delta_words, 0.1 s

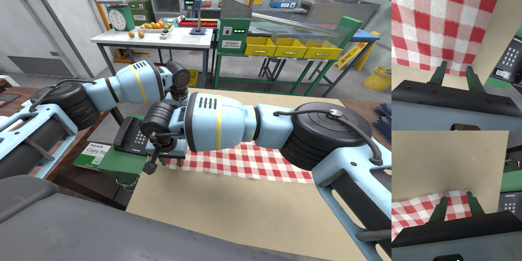R -85 430 213, 0 100 0, -100 0 8, 46. L -65 429 440, -1 100 1, -100 -1 10, 46. Base. Camera 443, 0 76 64, 100 0 0

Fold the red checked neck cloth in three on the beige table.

R down 3 close 7 L down 4 tipaway 0 close 7 B500500500
